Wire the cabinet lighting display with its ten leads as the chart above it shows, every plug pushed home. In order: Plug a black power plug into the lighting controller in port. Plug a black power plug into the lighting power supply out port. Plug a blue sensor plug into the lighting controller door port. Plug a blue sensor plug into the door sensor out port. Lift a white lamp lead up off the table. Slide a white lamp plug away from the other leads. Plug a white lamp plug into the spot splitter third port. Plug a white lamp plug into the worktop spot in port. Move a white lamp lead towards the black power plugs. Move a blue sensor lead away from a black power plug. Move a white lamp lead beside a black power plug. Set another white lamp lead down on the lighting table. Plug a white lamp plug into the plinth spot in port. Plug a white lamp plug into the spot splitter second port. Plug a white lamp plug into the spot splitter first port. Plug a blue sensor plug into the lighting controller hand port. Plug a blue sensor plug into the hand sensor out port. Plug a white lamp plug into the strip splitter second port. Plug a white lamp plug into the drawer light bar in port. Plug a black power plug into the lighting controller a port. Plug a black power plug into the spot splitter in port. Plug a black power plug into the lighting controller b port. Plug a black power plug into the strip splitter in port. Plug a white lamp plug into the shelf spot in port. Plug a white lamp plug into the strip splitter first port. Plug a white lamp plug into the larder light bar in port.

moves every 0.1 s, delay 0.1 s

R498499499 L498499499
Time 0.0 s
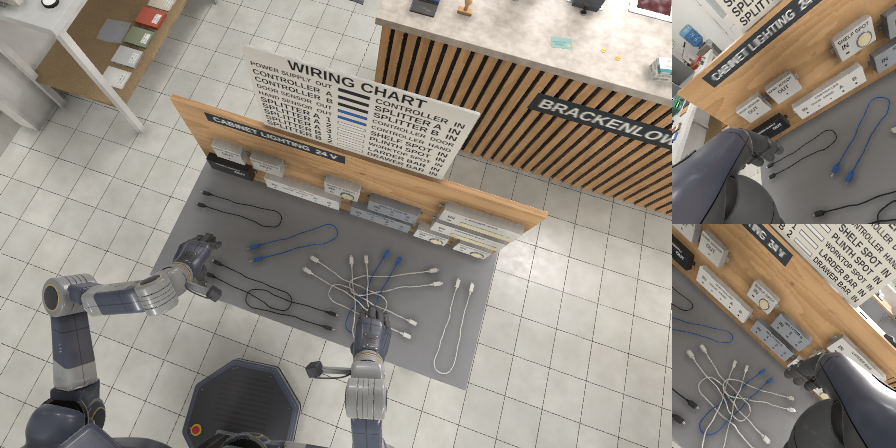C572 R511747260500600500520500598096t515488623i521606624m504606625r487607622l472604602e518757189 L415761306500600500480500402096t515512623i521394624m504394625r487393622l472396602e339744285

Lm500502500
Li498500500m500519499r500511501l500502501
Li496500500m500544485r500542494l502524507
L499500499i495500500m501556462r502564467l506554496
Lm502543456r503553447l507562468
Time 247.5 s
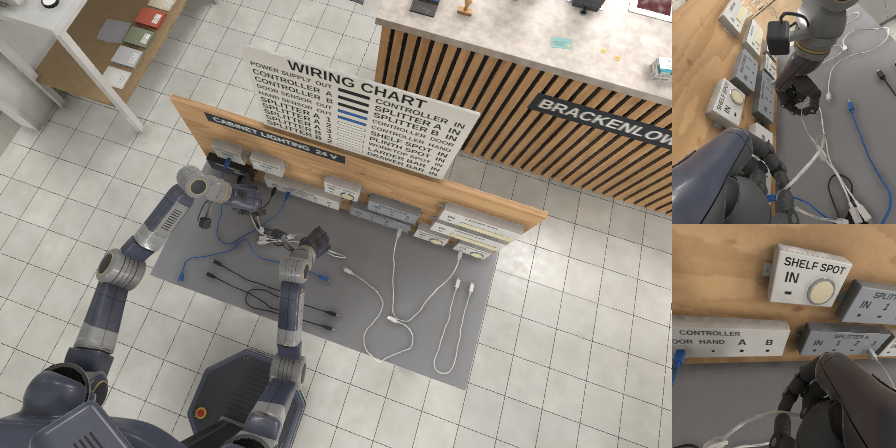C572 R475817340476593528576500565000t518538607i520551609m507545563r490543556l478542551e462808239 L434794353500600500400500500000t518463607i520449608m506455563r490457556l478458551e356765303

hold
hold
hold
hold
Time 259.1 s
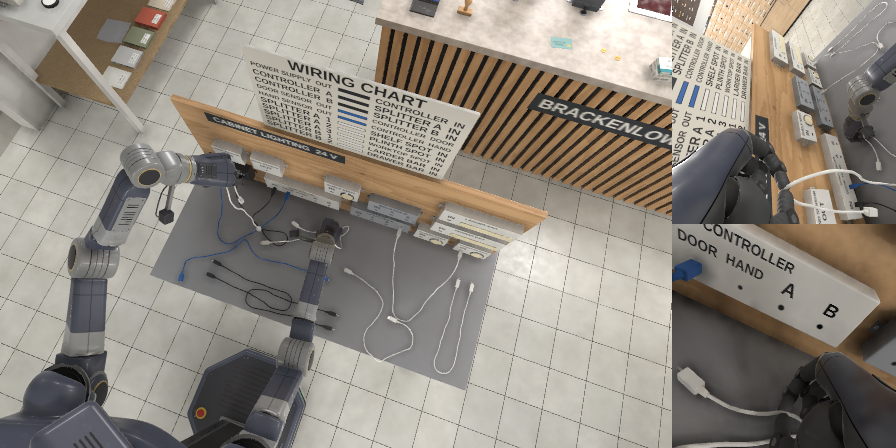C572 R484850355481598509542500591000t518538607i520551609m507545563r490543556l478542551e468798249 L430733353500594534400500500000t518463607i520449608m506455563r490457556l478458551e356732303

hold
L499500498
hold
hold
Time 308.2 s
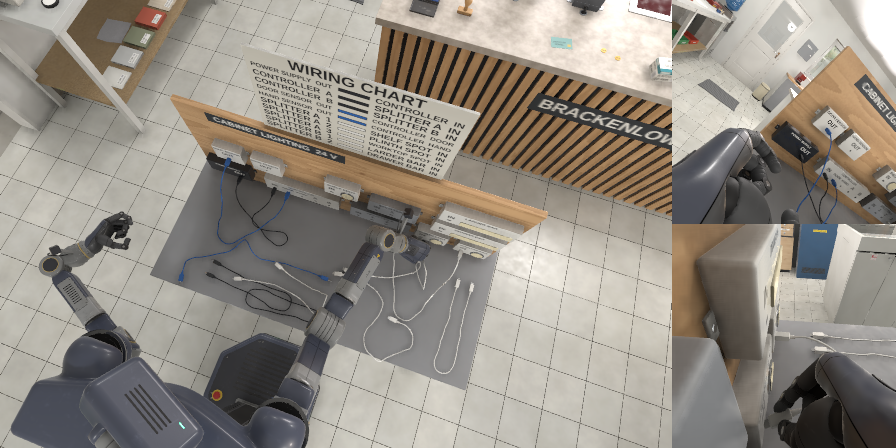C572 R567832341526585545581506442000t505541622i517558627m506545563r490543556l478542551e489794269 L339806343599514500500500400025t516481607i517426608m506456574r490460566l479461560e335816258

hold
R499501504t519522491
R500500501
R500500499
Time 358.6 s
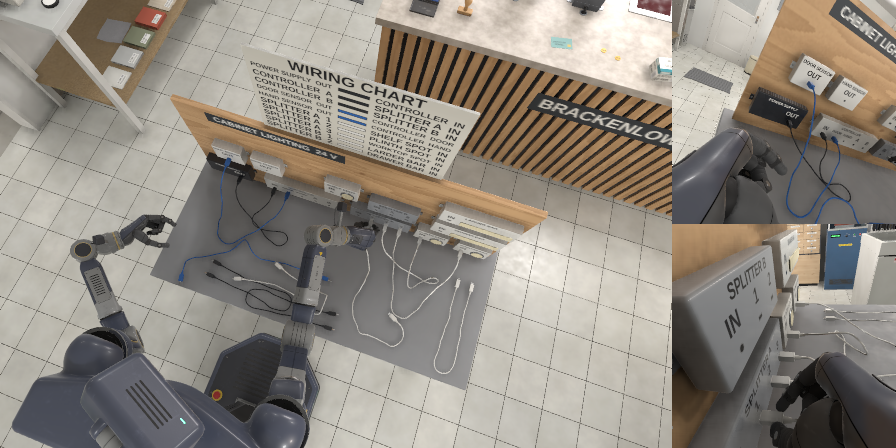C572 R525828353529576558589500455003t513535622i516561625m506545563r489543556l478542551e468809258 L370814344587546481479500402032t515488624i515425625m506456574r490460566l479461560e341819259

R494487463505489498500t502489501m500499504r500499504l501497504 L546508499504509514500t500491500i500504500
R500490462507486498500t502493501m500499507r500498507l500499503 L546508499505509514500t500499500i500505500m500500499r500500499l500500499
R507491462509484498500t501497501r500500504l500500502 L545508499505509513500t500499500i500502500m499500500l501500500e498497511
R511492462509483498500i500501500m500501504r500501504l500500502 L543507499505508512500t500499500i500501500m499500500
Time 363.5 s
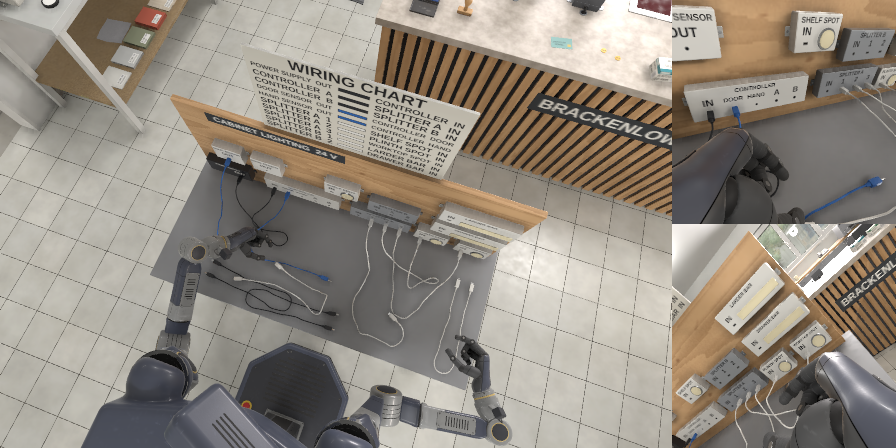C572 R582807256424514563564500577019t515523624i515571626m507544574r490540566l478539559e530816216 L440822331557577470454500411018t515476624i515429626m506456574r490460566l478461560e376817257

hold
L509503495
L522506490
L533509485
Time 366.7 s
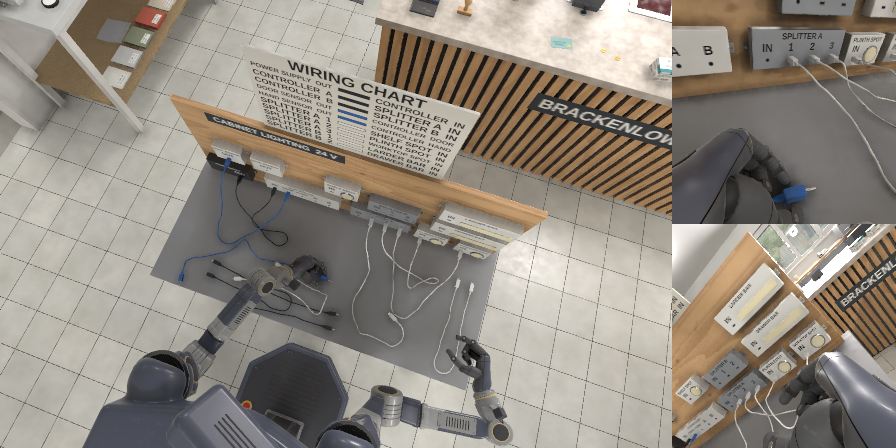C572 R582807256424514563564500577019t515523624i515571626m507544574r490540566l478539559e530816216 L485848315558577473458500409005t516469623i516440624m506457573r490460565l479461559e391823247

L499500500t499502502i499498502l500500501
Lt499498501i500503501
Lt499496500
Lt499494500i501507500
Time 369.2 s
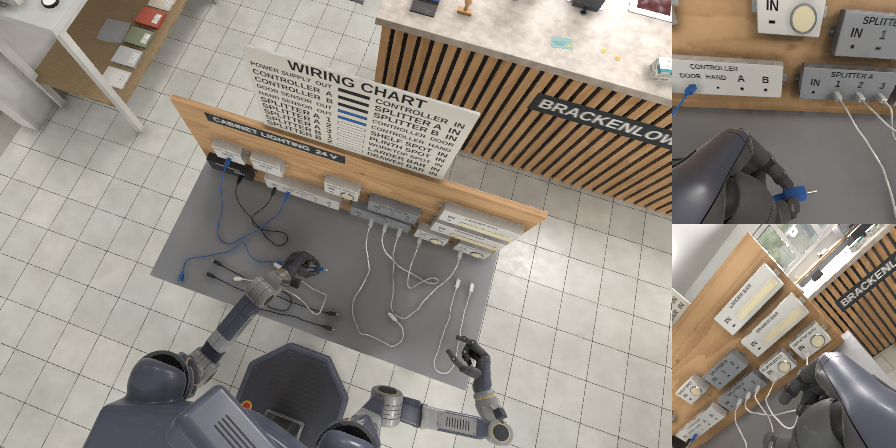C572 R582807256424514563564500577019t515523624i515571626m507544574r490540566l478539559e530816216 L479831321564576499499500400001t515465624i516443626m507455563r490457556l478458551e395824243

L482490518501482500500t504484495
L483491517500482500500
L482491518500482500500
L482492519500482500500
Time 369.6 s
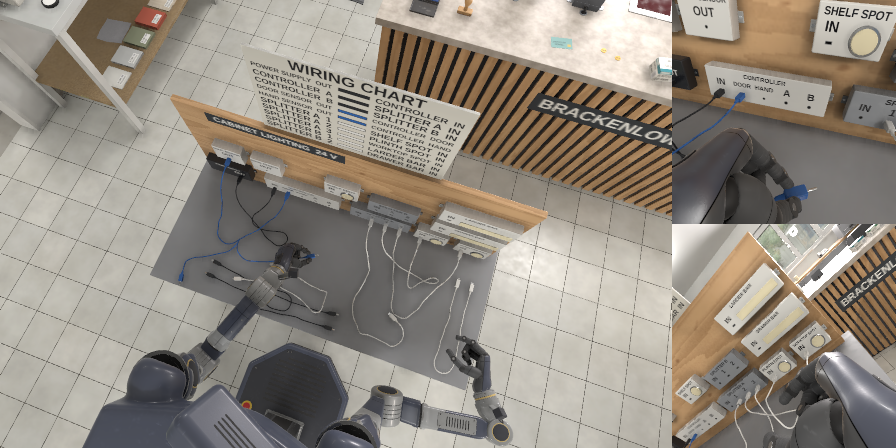C572 R582807256424514563564500577019t515523624i515571626m507544574r490540566l478539559e530816216 L471827330562577517526500403001t516465625i516443626m507455563r490457556l478458551e395823247

L482493520500482500500e497496523
L484493520500482500500
L484493520500482500500
L485494521500482500500
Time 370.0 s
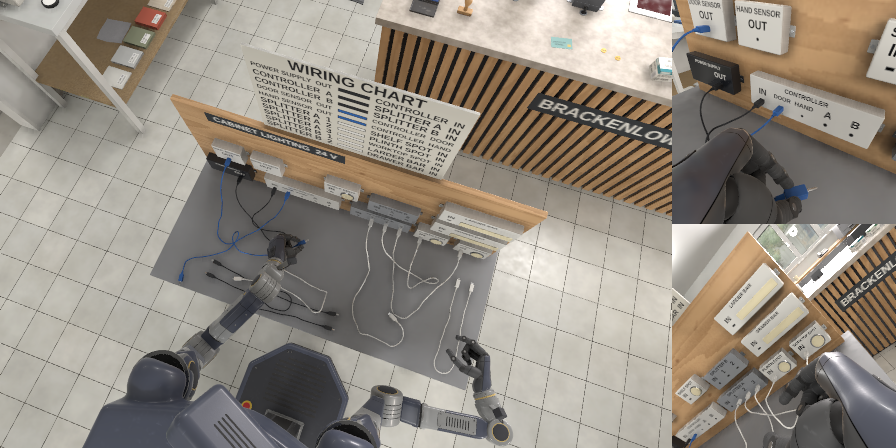C572 R581807256424514563564500577019t515523624i515571626m507544574r490540566l478539559e530817216 L464824340555577533552500414001t516465625i516443626m507455563r490457556l478458551e394821257

L487496522500482500500
L489497523500482500500
L491499524500482500500
L495502525500482500500
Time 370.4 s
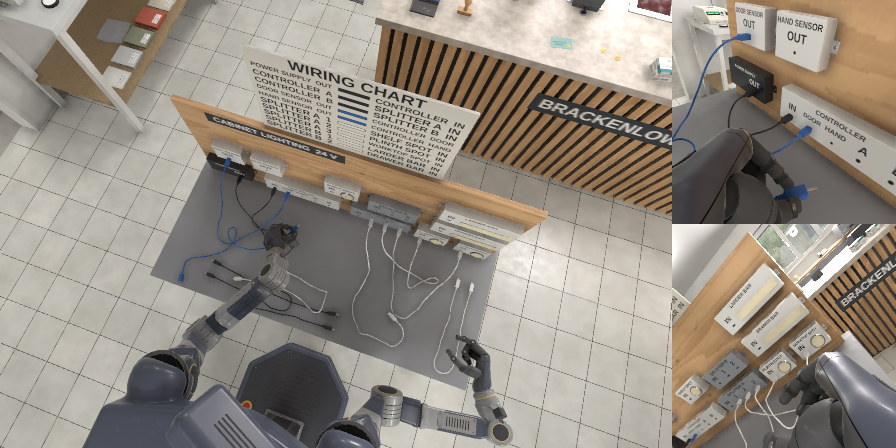C572 R582807256424514563564500577019t515523624i515571626m507544574r490540566l478539559e530817216 L459823351544577547573500432001t516465625i516443626m507455563r490457556l478458551e398817268

L499505525500481500500
L503507525500481500500e521481530
L506508524500483500500e523480528
L507509522500486500500t502481493i503520492
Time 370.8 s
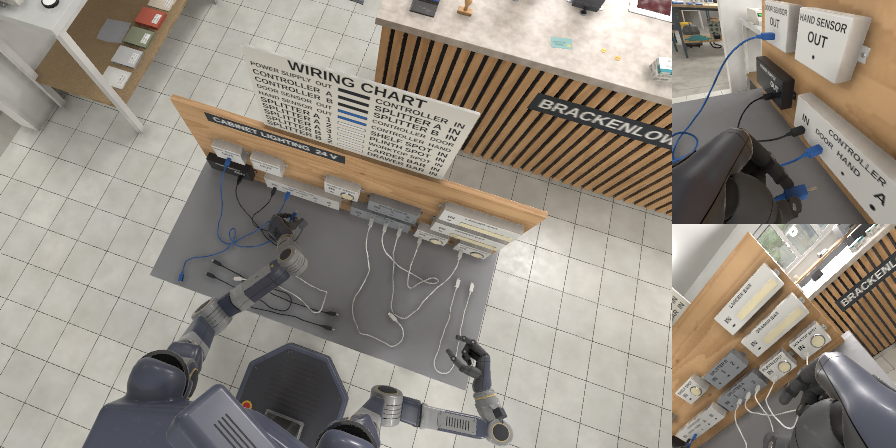C572 R582807256424514563564500577019t515523624i515571626m507544574r490540566l478539559e530816216 L460826363529577557589500454001t516465625i516443626m507455563r490457556l478458551e407810280

L507509520500490500500t502482494i503518493
L505507516500495500500t503481493i504519492
L503505511t503477491i504522490
L501502505t503479492i502521491
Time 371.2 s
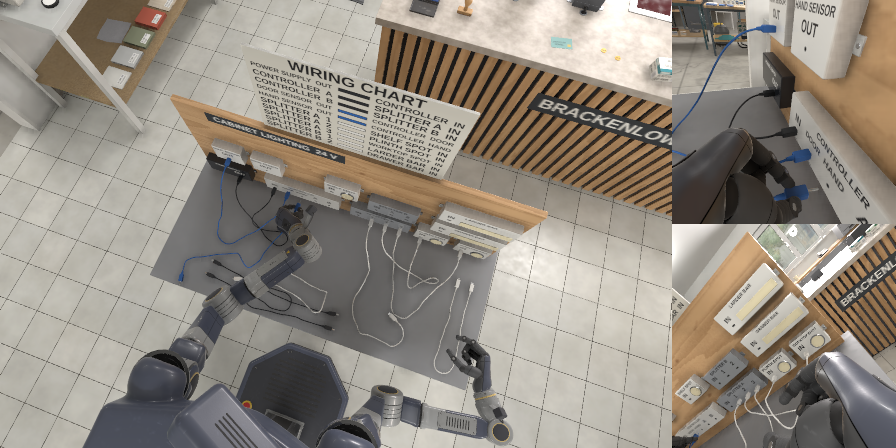C572 R582807256424514563564500577019t515523624i515571626m507544574r490540566l478539559e530816216 L463830371523577560593500463001t516465624i520443626m507455563r490457556l478458551e414805286

Lt503484494i499517493
Li501516494
Li502516494
hold
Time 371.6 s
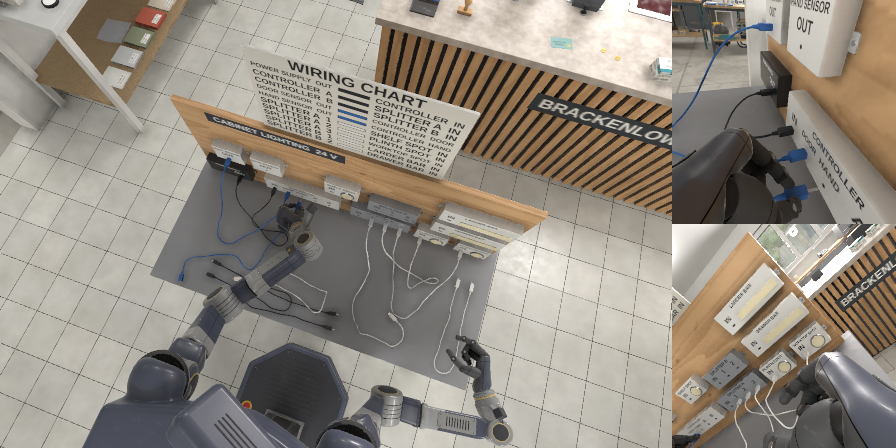C572 R582807256424514563564500577019t515523624i515571626m507544574r490540566l478539559e530816216 L463830371524577560593500463001t517465624i518443626m507455563r490457556l478458551e414805286

hold
hold
hold
L499501502500501499500
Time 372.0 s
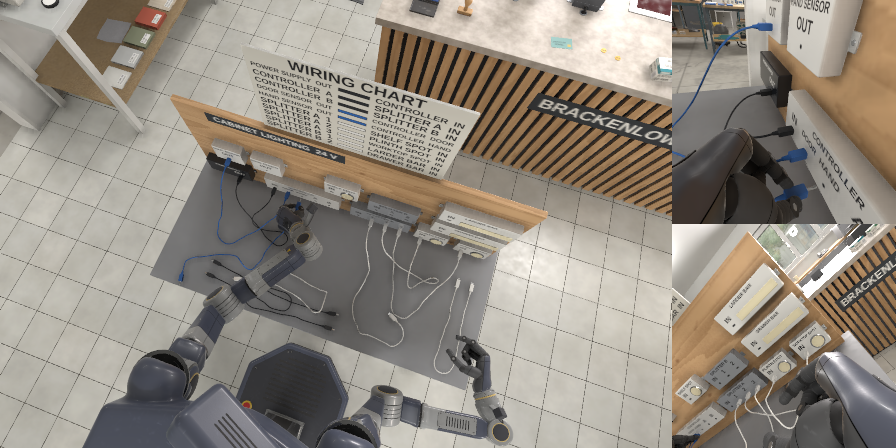C572 R582807256424514563564500577019t515523624i515571626m507544574r490540566l478539559e530816216 L463830371524577560593500463001t517465624i516443626m507455563r490457556l478458551e414805286

L499501505501503499500
L499501506
L500500504
L500499502500500500500
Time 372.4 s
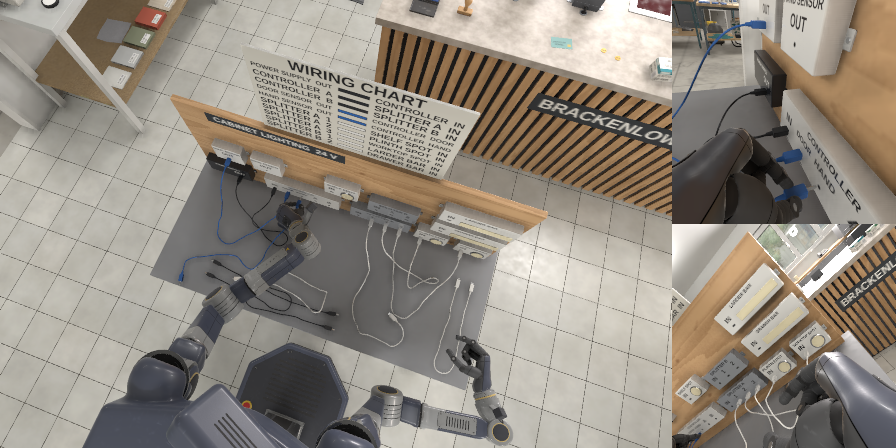C572 R581807256424514563564500577019t515523624i515571626m507544574r490540566l478539559e530816216 L463831373526576560592500461001t517465624i516443626m507455563r490457556l478458551e413804286

L500499501
L500499501
L499499502
L499499502t501484495
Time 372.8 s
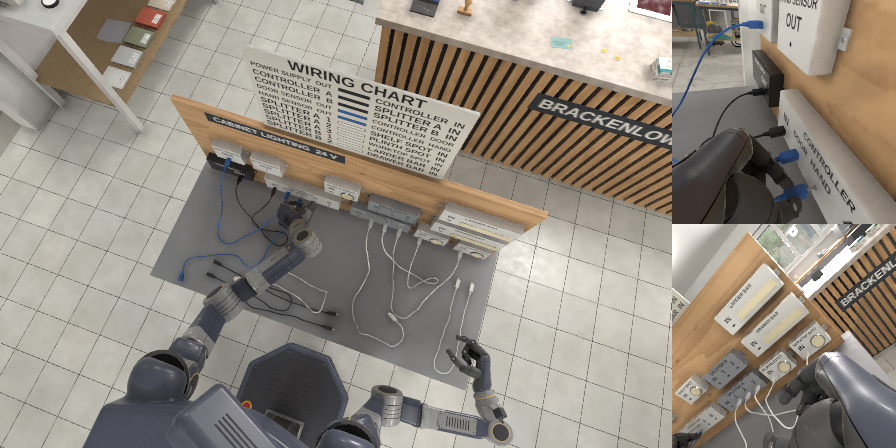C572 R582807256424514563564500577019t515523624i515571626m507544574r490540566l478539559e530816216 L464831374526576559592500461001t517465624i516443626m507455563r490457556l478458551e414804287

L500499503500499500500
L502499504t501483494i503518493
L502499504500499500500t503479492i504521491
Lt504476491i505524489
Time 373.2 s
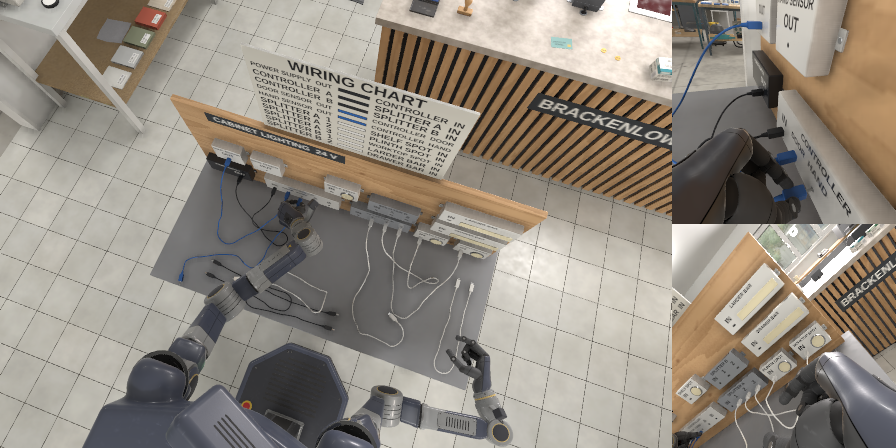C572 R581807256424514563564500577019t515523624i515571626m507544574r490540566l478539559e530816216 L464830375524576560592500462001t515465624i516443626m507455563r490457556l478458551e416802288

L501500502t504473489i505527487
Lt505471487i506530485
Lt505468485i507532483
hold
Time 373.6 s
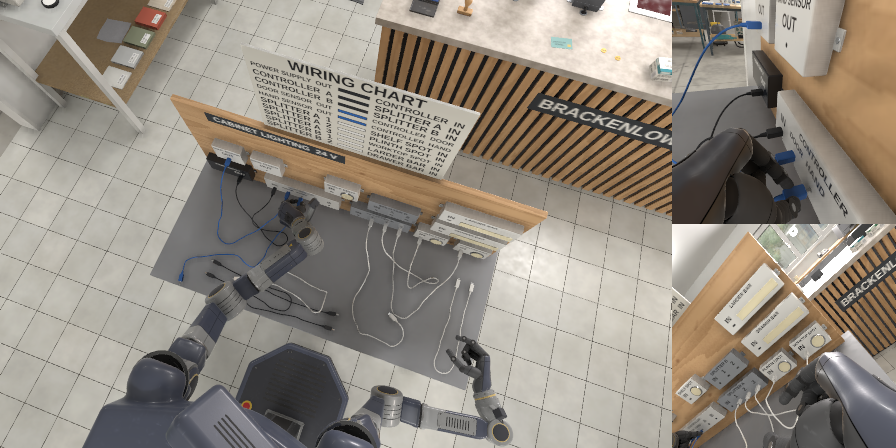C572 R581807256424514563564500577019t515523624i515571626m507544574r490540566l478539559e530816216 L465831375524577560593500462000t516465624i516443626m507455563r490457556l478458551e416802288

L500500501500499500500t505466483i507534480
L501499502500498500500t506464482i508536479
L503499503499496500500
L503499503
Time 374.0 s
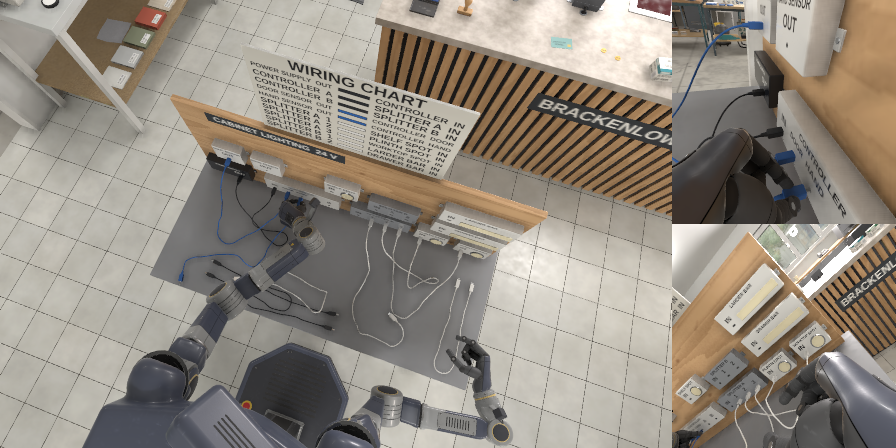C572 R581807256424514563564500577019t515523624i515571626m507544574r490540566l478539559e530816216 L465831376522577560594500466000t516464624i516443626m507455563r490457556l478458551e418801289

L503499504500498500500
L503500505
L503500505
L503499505501500499500
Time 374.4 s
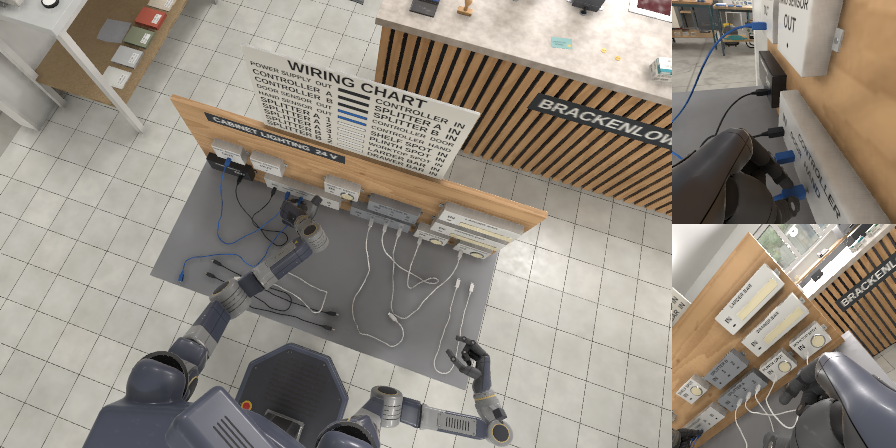C572 R581806256424514563564500577019t515523624i515571626m507544574r490540566l478539559e530816216 L465830376520578560595501468000t515464624i516443626m507455563r490457556l478458551e420799290

L503498506
L504500506501500499500
L504502506
L503500504500500500500
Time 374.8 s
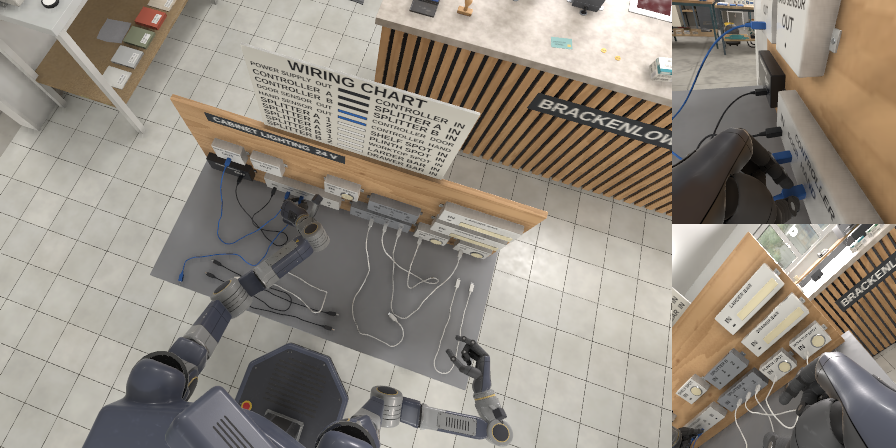C572 R581807256424514563564500577019t515523624i515571626m507544574r490540566l478539559e530816216 L466830377519577561595500469000t515464624i516443626m507455563r490457556l478458551e421798290

L503498505
L504500505500500499500
L504502505501500499500
L504501506
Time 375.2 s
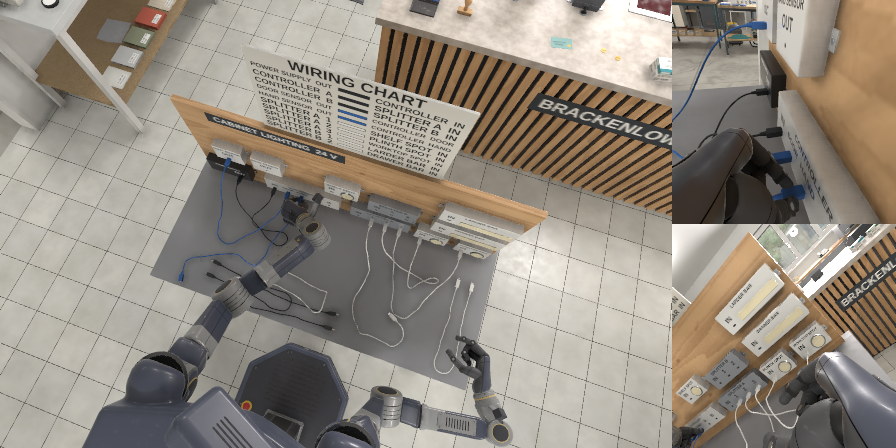C572 R581806256424514563564500577019t515523624i515571626m507544574r490540566l478539559e530816216 L466830377519577560596500471000t514464624i516443626m507455563r490457556l478458551e422797290

L504500507t505465482i508537478
hold
hold
hold
hold
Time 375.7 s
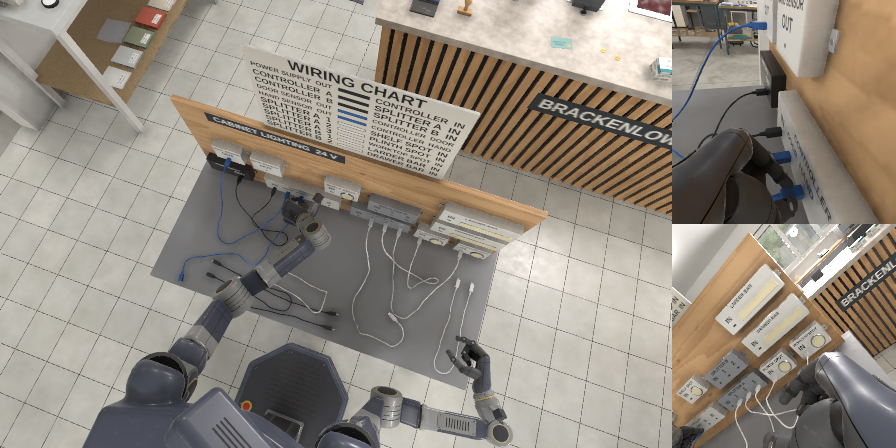C572 R581806256424514563564500577019t515523624i515571626m507544574r490540566l478539559e530816216 L466830377518577560596500471000t513463623i516442626m507455563r490457556l478458551e423797291

R487501506499494498500e496503495 L501500504
R474502512497488497500e493505490 L499499502t505473488i506530485
R466503515497485496500e491506488 L498499501t502490497i502511497
R461503516497483495500e491505490 L497499500t500501500i500499500
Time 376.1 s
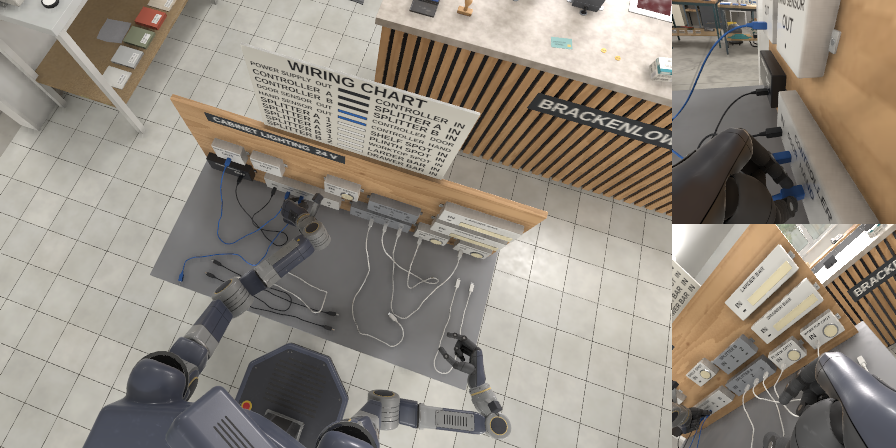C572 R572808260416519551552500585019t515523624i515571626m507544574r490540566l478539559e528818213 L466830377519577561595500470000t513464624i516442626m507455563r490457556l478458551e421798290

R459503516497482494500e492504490 Lt500502500i500498500
R459503516498482494500e494503491 L498498498t500499500i500500499
R459503516499482494500e495503494 L495492489t500499500i500499500
R459503516499482494500e496502497 L490486479501501500500t500504499i499494499m500500501r500501501l500500501
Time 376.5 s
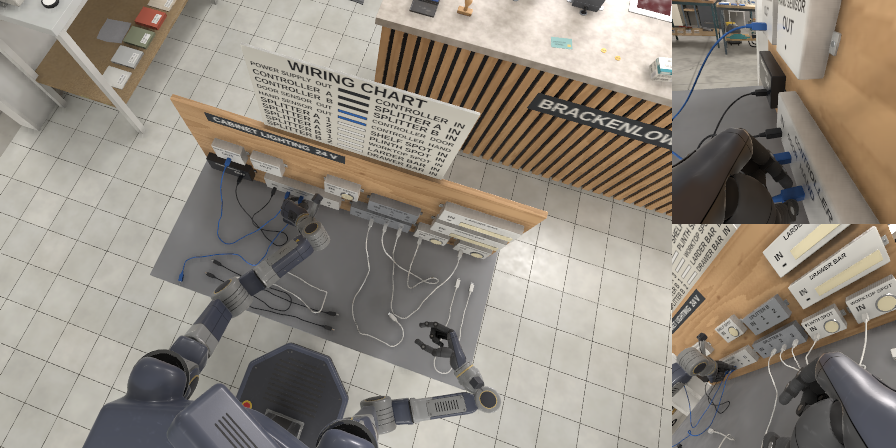C572 R554810266408528525526500596019t515523624i515571626m507544574r490540566l478539559e525820209 L465829376520577561595500470003t513466624i516440626m507455563r490457556l478458551e420800289

R458503515499482494500e497501499 L483483470503505499500t501513499i499487499m500501505r500502503l500501503
R458502515499483494500e498500501 L477482466506510498500t502511500i500489499m500501504r500503505l501503504e461528476
R458502516500483494500e502500499 L470481469507514497500i500494500m500501507r500502506l500501504
R458503517500482494500e506498498 L464480475508516496500m500500506r500500504l500501503
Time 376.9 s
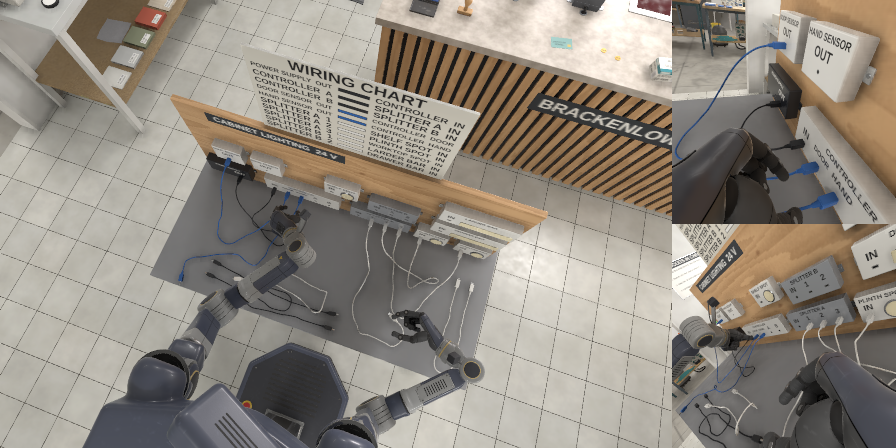C572 R536812273407537499499500600019t515523624i515571626m507544574r490540566l478539559e524820208 L456821363530572563590500457019t514477624i515429625m507456568r490460561l478461554e404811279

R458503517501482493500e506498502 L461479480508516495500m500500506r500500502l500500502
R458503516502483493500e504498508 L461478483508516495500m500500502r500500502l501500502
R458503516501483494500 L460478485508516494500m500500502r500500502
R458503516502483494500 L459478486508516494500r500500502l500500502
